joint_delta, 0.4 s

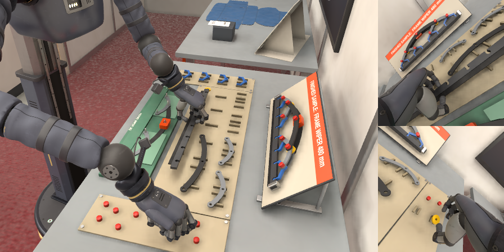R joints 55 52 -77 68 69 -32 11, 634 -379 29, 0 0 -100, 98 18 0, 19, tips 17 23 107, 17 70 108, 6 44 74, -10 40 66, -22 39 59. L joints 21 9 -50 99 -10 -88 59, 495 36 25, -1 3 -100, -98 -18 0, 14, tips 18 -26 107, 17 -66 108, 7 -45 63, -10 -42 56, -22 -41 51. Torso joints 767. Camera 865 -791 658, -34 74 -58, 90 43 2

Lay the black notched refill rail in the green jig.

R500501500501500500501501t500500500i500500500m500499499r500500500l500500500 L470491469600472399506486t500495498i501506497m500500500r499499499l500499499
